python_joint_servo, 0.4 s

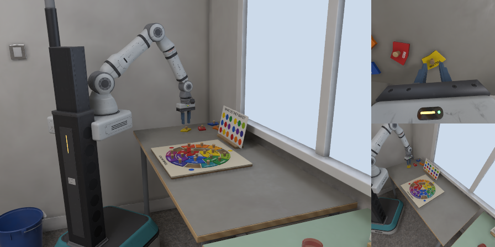R joints 30 47 107 0 27 -91, 502 -258 59, -1 1 -100, -87 50 1, 30. Torso joints 521. Base. Camera -1223 -1162 575, 85 45 -26, 46 -89 -2
arm.servo_j([0.530, 0.817, 1.869, 0.006, 0.468, -1.586])
arm.gripper.move(0.030)
torso.move(0.521)
base.move(0.000, 0.000, 0.000)

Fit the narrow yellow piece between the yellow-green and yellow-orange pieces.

arm.servo_j([0.530, 0.828, 1.865, 0.003, 0.459, -1.582])
